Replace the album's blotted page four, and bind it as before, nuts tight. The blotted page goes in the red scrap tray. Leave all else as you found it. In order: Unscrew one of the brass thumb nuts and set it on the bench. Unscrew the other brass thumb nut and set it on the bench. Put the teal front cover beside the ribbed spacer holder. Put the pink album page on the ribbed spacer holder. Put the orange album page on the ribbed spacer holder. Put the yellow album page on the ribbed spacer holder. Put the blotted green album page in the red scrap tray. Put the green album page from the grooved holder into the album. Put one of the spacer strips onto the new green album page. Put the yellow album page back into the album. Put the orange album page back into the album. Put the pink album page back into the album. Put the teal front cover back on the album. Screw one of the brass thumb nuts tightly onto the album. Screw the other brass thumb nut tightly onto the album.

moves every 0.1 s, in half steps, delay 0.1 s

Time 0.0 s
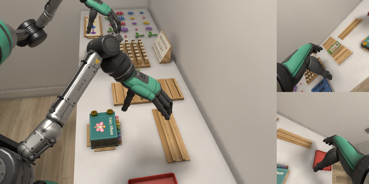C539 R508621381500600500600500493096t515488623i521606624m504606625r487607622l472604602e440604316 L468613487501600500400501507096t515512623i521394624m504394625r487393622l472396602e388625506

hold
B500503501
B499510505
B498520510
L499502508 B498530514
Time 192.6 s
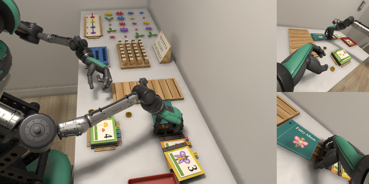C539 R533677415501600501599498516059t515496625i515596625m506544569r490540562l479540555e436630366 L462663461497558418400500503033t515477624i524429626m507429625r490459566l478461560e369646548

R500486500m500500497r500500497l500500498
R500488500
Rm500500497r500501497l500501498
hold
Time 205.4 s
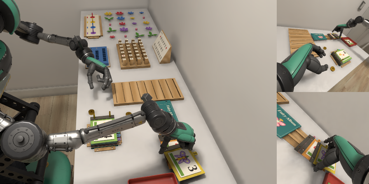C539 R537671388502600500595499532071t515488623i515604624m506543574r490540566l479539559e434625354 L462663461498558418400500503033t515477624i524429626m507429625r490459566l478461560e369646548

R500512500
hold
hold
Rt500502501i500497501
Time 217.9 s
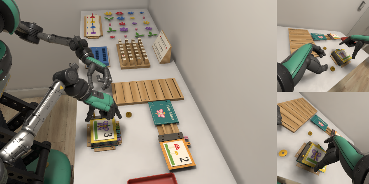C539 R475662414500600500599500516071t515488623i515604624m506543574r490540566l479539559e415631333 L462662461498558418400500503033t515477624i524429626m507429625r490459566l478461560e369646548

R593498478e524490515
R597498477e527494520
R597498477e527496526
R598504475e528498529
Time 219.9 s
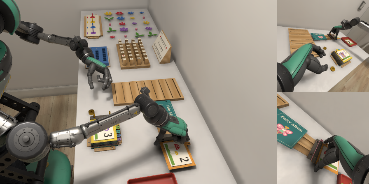C539 R534675399501600500598499519071t515488623i515604624m506543574r490540566l479539559e434629357 L462663461497558418400500503033t515477624i524429626m507429625r490459566l478461560e369646548

hold
hold
Rt500506502i500497501
Rt500508501i500492501
Rt500507501i500489501
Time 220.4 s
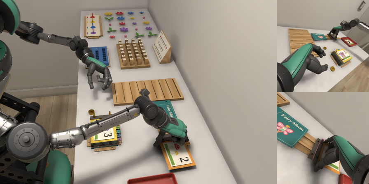C539 R534676399501600500598499519067t515491624i515603625m506543574r490540566l479539559e434629357 L462662461497558418400500503033t515477624i524429626m507429625r490459566l478461560e369646548

Rt500503501i500501500
Rt501515504i501489502m500500499r500500499l500500499
Rt501531504i501473503m500500497r500500497l500500497
Rt501542501i502456501l501500497
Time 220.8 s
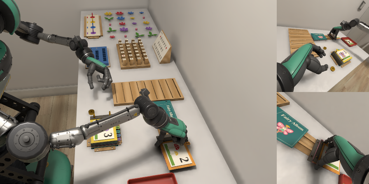C539 R534676399501600500598499519061t515495625i515599626m506543573r490540566l478539559e434629357 L462662461497558418400500503033t515477624i524429626m507429625r490459566l478461560e369646548

Rt501543500i502460500m500500497r500500497
Rt501544500i502462500m500500497r500500497l501501498
R499498497m500500497l501501498
R501490498m500500497r500500497l500500498
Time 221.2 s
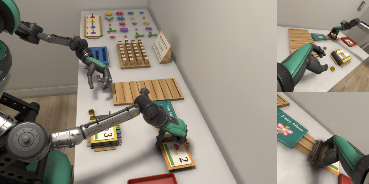C539 R534675399502600500598498519060t514495625i515596626m506544569r490540562l479540555e434629357 L462662461498558418400500503033t515477624i524429626m507429625r490459566l478461560e369646548

R500482500t502543500i502462500m500500497r500500497l500500498
R498484499t503531494i503474493m500500497l500500498
R500488500t503534485i504474485m500500497r500501497l500501498
Rt500511495i501493495m500500497l500501498
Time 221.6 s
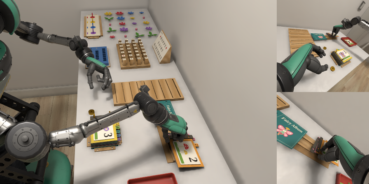C539 R534671399501600500598499519000t517539624i518551625m506544565r490540559l479540553e434628356 L462663461497558418400500503033t515477624i524429626m507429625r490459566l478461560e369646548

Rt498493502i498509502m500500506r500499505l500499504
Rt499486503i498513503r500499505
Rt499481502i498517502
Rt500481500i499518500r500500502l500500502
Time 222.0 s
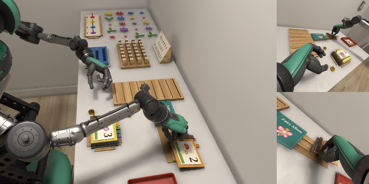C539 R534671399501600500598499519004t515533624i516561625m506543570r491540562l479539556e434628356 L462662461498558418400500503033t515477624i524429626m507429625r490459566l478461560e369646548

Rt500481500i499518500m500500502r500500502l500500502
Rt500481500i499518500m500500502
Rt500481500i500518500m500500503r500500502l500500502
hold
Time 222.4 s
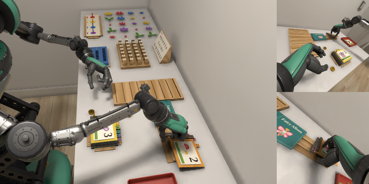C539 R534671399501600500598499519039t515510625i515584626m506544572r491540564l478539558e434628356 L462662461497558418400500503033t515477624i524429626m507429625r490459566l478461560e369646548

hold
Rt500498500r499500501
R501492498t500507500i500495500
R503480497t500512500i500489500
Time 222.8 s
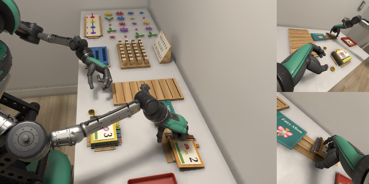C539 R534671399501600500598499519053t515500624i515593625m506544574r490540566l478539559e434627356 L462663461497558418400500503033t515477624i524429626m507429625r490459566l478461560e369646548

R509472493t500508501i500492501m500500499r500501500
R515476486500502500500t500498500i500501500m499500500
R521482482499502502500t500491500i500509500m500500501
R524484479499502502500t500487499i500513499m500500501
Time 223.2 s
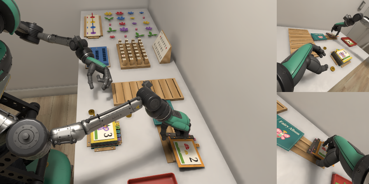C539 R536666397501600500598499518043t515507625i515586626m506544574r490540566l478539559e436625357 L462662461498558418400500503033t515477624i524429626m507429625r490459566l478461560e369646548

R521486484500502500500t500485499i500515499
R512494491t500487498i500513498
R503498497
R500498500500500500500
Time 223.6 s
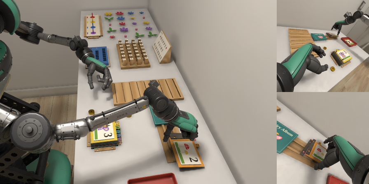C539 R540664394500600500598500517069t515490624i515605624m506544575r490541566l478539559e437623359 L462663461497558418400500503033t515477624i524429626m507429625r490459566l478461560e369646548

hold
Rt500499500
hold
hold
R512512496499502510500
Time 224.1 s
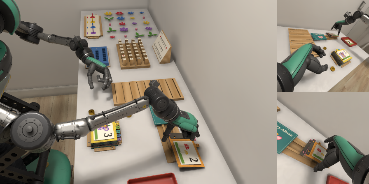C539 R540664394500600500598500518072t515487623i515606624m506544575r490541566l478539559e438623359 L462662461497558418400500503033t515477624i524429626m507429625r490459566l478461560e369646548

R525524494497504520500
R527526497496502524500
R518528498496500518500
R506520500497500508500e518436598
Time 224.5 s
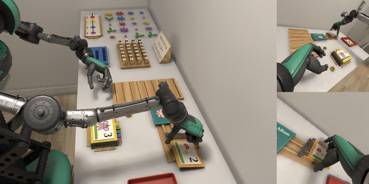C539 R544669393486599498598514516072t515488623i515606624m506544575r490541566l478539559e445612379 L463663461497558418400500503033t515477624i524429626m507429625r490459566l478461560e369646548

Re508462556
R498500499
hold
hold
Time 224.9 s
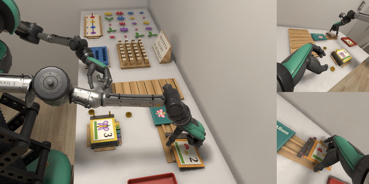C539 R544671393484599498597516516072t515488623i515606624m506544575r490541566l478539559e446607386 L462662461497558418400500503033t515477624i524429626m507429625r490459566l478461560e369646548

R505502498502502494500e497540450
R501504498501504490500e483570409
R492510497501504490500
R492508499501502490500
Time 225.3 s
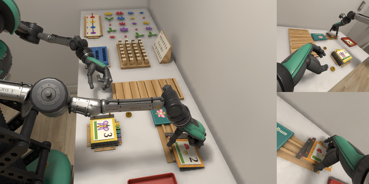C539 R545671393488599498598512514072t515488623i515606624m506544575r490541566l478539559e444614377 L462663461497558418400500503033t515477624i524429626m507429625r490459566l478461560e369646548

hold
R497500501501500498500
hold
hold
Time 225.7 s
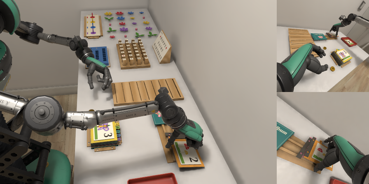C539 R544672393493600499599507514072t515488623i515606624m506544575r490541566l478539559e442619370 L462662461498558418400500503033t515477624i524429626m507429625r490459566l478461560e369646548

R501500498
hold
R500504500
R498512499
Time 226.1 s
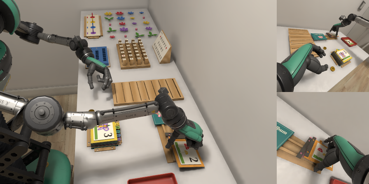C539 R544673393493600499599508514072t515488623i515606624m506544575r490541566l478539559e442619370 L462662461497558418400500503033t515477624i524429626m507429625r490459566l478461560e369646548

R498518499
R500518500
R499516502
R497512501
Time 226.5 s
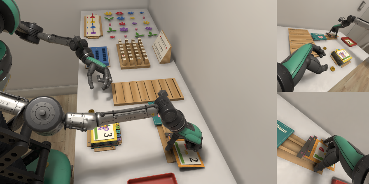C539 R544676392493600499599508514072t515488623i515606624m506544575r490541566l478539559e442620371 L462663461497558418400500503033t515477624i524429626m507429625r490459566l478461560e369646548

R498506499
R500502500
hold
hold
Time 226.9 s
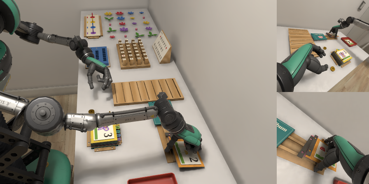C539 R544677393493600499599507514072t515488623i515606624m506544575r490541566l478539559e441620372 L462662461498558418400500503033t515477624i524429626m507429625r490459566l478461560e369646548

Ri500499500
hold
hold
R498502499
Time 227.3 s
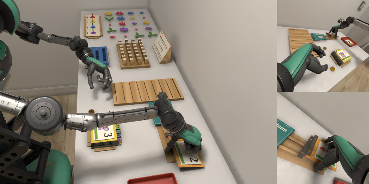C539 R544678393493600499599507514072t515488623i515606623m506544575r490541566l478539559e442620372 L462663461497558418400500503033t515477624i524429626m507429625r490459566l478461560e369646548

R498504499
hold
Ri501499501
hold
hold
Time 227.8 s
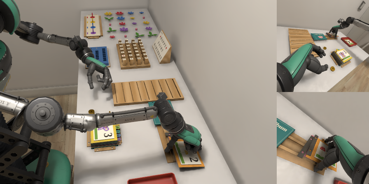C539 R544678393493600499599507514073t515488623i515606623m506544575r490541566l478539559e441621371 L462662461498558418400500503033t515477624i524429626m507429625r490459566l478461560e369646548

hold
Ri500498500
hold
R498502499
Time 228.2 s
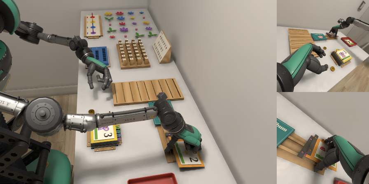C539 R544678393493600499599507514072t515488623i515606624m506544575r490541566l478539559e441621371 L462662461498558418400500503033t515477624i524429626m507429625r490459566l478461560e369646548

R496498499
R492494497i501497501
R492496499i501495502
R490498499i500495502
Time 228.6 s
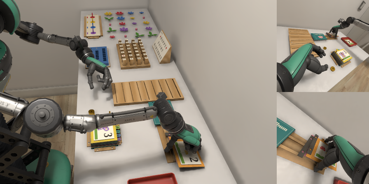C539 R543677392493600499599507513071t515488623i516604624m506544575r490541566l478539559e441622369 L462663461497558418400500503033t515477624i524429626m507429625r490459566l478461560e369646548

R490498499i499499501
R490498499
R490500499i500502499
R492500499
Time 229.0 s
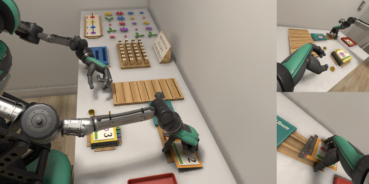C539 R541677392493600499599507514071t515488623i515604624m506544575r490541566l478539559e440623367 L462662461497558418400500503033t515477624i524429626m507429625r490459566l478461560e369646548

R492498499501500498500
R490496499i500503498
R491496497501500498500i500505498
R492496497501500496500i500506498
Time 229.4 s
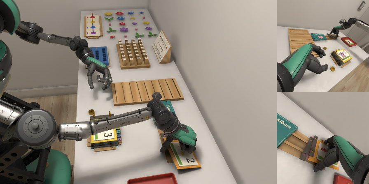C539 R539677392494600499599506514070t515488623i515601625m506544575r490541566l478539559e438625362 L462663461497558418400500503033t515477624i524429626m507429625r490459566l478461560e369646548

R494496500
R492496499501500498500i500504499
R492496499501500496500i500501500
R490498499i500499500
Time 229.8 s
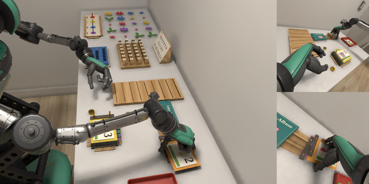C539 R538676392496600499599504514073t515488623i515607623m506544575r490541566l478539559e436626359 L462663461497558418400500503033t515477624i524429626m507429625r490459566l478461560e369646548

R490500499501500498500
R490502499499500496500
R492502499
R492502497501500498500
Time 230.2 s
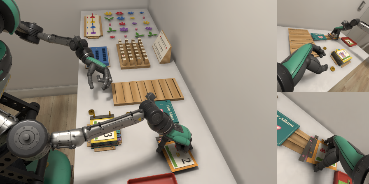C539 R536676391499600500599501514070t515488623i515602625m506544575r490541566l478539559e434628356 L462662461497558418400500503033t515477624i524429626m507429625r490459566l478461560e369646548

Ri499505498
hold
R499498502i500506498
Ri500503499
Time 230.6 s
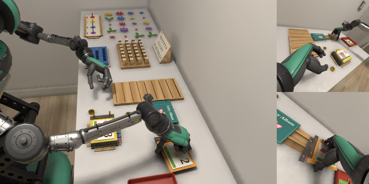C539 R535676391500600500599500514071t515488623i515604624m506544575r490541566l478539559e433628355 L462662461497558418400500503033t515477624i524429626m507429625r490459566l478461560e369646548

R500494500
R502486501i500499500
R503478503
R502472511499496502500
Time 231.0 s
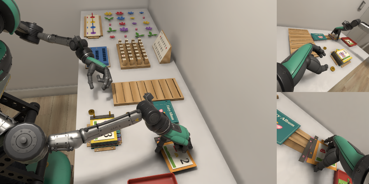C539 R535675391500600500599500514072t515488623i515606624m506544575r490541566l478539559e433628355 L462662461497558418400500503033t515477624i524429626m507429625r490459566l478461560e369646548

R500476523499490504500
R500484536498486506500
R500496540499486508500
R499504540499486508500
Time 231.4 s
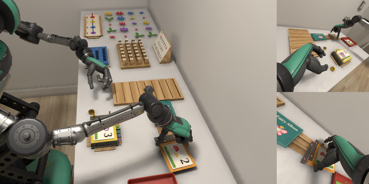C539 R536670397496600499598504521072t515488623i515605623m506544575r490541566l478539559e437625360 L462662461498558418400500503033t515477624i524429626m507429625r490459566l478461560e369646548

R498508529498488506500
R500514513499494502500
R499514502
hold
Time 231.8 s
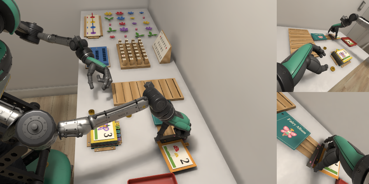C539 R535673402493600498596507528072t515488623i515605623m506544575r490541566l478539559e438625363 L462663461497558418400500503033t515477624i524429626m507429625r490459566l478461560e369646548

hold
R500500500
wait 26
R496498499
R492500499
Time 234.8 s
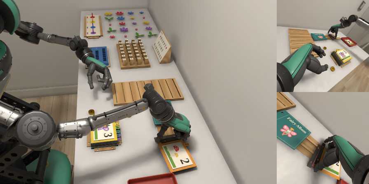C539 R535673402493600498596507527072t515488623i515605623m506544575r490541566l478539559e437626363 L462663461497558418400500503033t515477624i524429626m507429625r490459566l478461560e369646548

R491500497501500498500
R491500497
R491500497501500498500
R491502497501500496500
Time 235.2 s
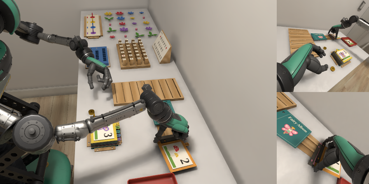C539 R534673402494600499596506527072t515488623i515605623m506544575r490541566l478539559e436627361 L462662461497558418400500503033t515477624i524429626m507429625r490459566l478461560e369646548

R492502499
R492500499501500496500
R492500497
R492502497501500498500
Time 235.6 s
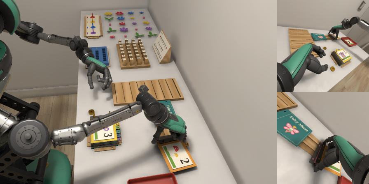C539 R532674401497600499596503527072t515488623i515605623m506544575r490541566l478539559e434629357 L462663461497558418400500503033t515477624i524429626m507429625r490459566l478461560e369646548

hold
hold
R504500501501500496500
R506500502502500494500
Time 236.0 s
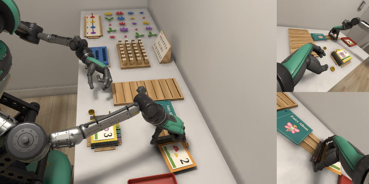C539 R531674401498600500596502527072t515488623i515605623m506544575r490541566l478539559e433629356 L462662461497558418400500503033t515477624i524429626m507429625r490459566l478461560e369646548

R504500501
hold
hold
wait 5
R499500497500498500500
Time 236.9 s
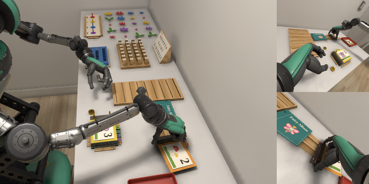C539 R532674401500600500596500527072t515488623i515605623m506544575r490541566l478539559e433629356 L462662461497558418400500503033t515477624i524429626m507429625r490459566l478461560e369646548

Rt500503501i500494502
R499500497501498498500t500505501
hold
Rt500504501
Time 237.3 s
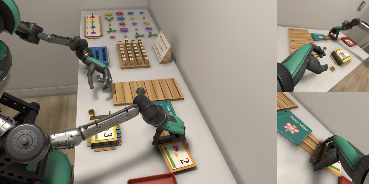C539 R532675401501600501596499529065t515492624i515600625m506544575r490541566l478539559e433630356 L462663461497558418400500503033t515477624i524429626m507429625r490459566l478461560e369646548

hold
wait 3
R501500498t500502500
hold
hold
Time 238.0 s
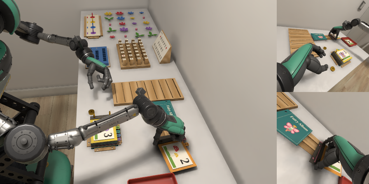C539 R532675401501600501596499529063t515494625i515600625m506544575r490541566l478539559e433630356 L462662461497558418400500503033t515477624i524429626m507429625r490459566l478461560e369646548

hold
Rt500498500i500502500
Rt500493498i500506498
Ri500506498
Ri500504499
Rt500498500i500501500
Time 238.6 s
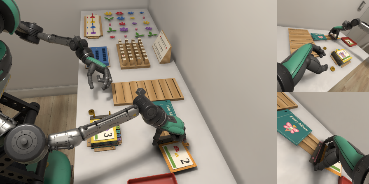C539 R532675401501600501596499529071t515488623i515606623m506544575r490541566l478539559e433630356 L462662461497558418400500503033t515477624i524429626m507429625r490459566l478461560e369646548

hold
R500498500
hold
hold
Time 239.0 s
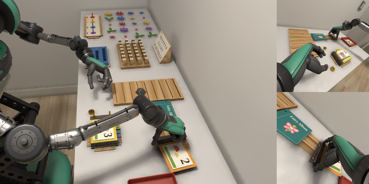C539 R532674401501600501596499529073t515487623i515606624m506544575r490541566l478539559e433630356 L462662461497558418400500503033t515477624i524429626m507429625r490459566l478461560e369646548

hold
R501498498
R503488491
R505480480
R509484463500502500500
R514494448
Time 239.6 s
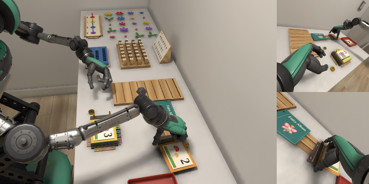C539 R533672398501600501596499529072t515487623i515606624m506544575r490541566l478539559e433628354 L462662461497558418400500503033t515477624i524429626m507429625r490459566l478461560e369646548

R518500443
R516502448500502500500
R509500467
hold
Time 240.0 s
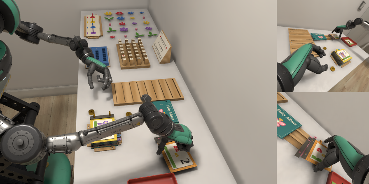C539 R536672387501600501596499527072t515487623i515606624m506544575r490541566l478539559e433627353 L462663461497558418400500503033t515477624i524429626m507429625r490459566l478461560e369646548

hold
hold
R500508500
R500516500498498499500
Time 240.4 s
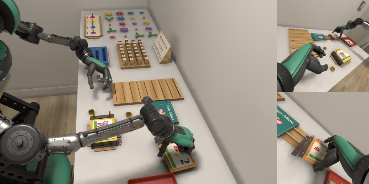C539 R537672386501600501596499527072t515487623i515606624m506544575r490541566l478539559e433627353 L462662461497558418400500503033t515477624i524429626m507429625r490459566l478461560e369646548

R500520500
R500516500
R500510500
hold
